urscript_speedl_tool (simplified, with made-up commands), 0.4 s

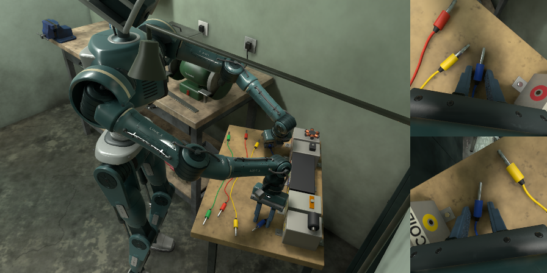R 216 882 649, -17 93 -32, -87 1 49, 33. L 308 881 1053, -9 88 46, 98 0 19, 26. Base. Camera 897, 2 62 78, 100 -3 0

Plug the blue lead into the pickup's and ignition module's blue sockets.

right: speedl(in_tool([0.000, 0.000, 0.000, 0.00, 0.00, 0.00]), a=5)
right: rq_move(255)
left: speedl(in_tool([-0.001, 0.001, 0.002, 0.00, 0.00, 0.00]), a=5)
left: rq_move(255)
set_base([0.000, 0.000, 0.000])
